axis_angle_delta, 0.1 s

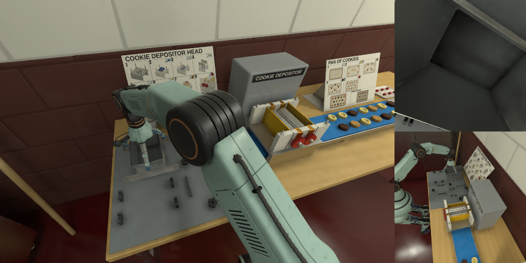R 545 261 887, 0 -1 -100, 100 1 0, 142, tips 0 -95 139, 82 47 139, -82 48 139. Base. Camera 56 187 1437, 68 -21 -70, -29 -96 0

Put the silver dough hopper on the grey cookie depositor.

position: 0.0 0.0 -0.5; rotation: 0.43 -0.90 0.08 0.1; thumb: 0.0 0.0 0.0; index: 0.0 0.0 0.0; middle: 0.0 0.0 0.0
base: 0.0 0.0 0.0
